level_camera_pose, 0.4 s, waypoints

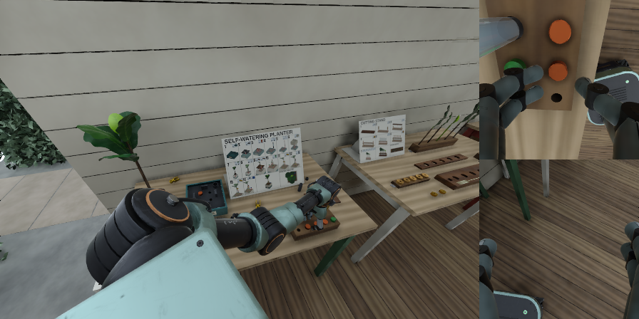R 350 654 -131, 58 63 52, 72 -10 -69, 126, tips 0 -75 146, 12 74 147, -12 74 147. L 320 715 429, -1 100 0, 27 0 -96, 32, tips 0 25 146, 12 -24 146, -12 -24 147. Base. Head 53 39. Camera 1608, 0 63 78, 100 0 0
R588663217558563552572490431126t500500500i500500500m500500500 L580679357499600500527500404032t500500500i500500500m500500500 B500500500 E500500

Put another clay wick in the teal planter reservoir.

L580687357500600500527500404032t500501500
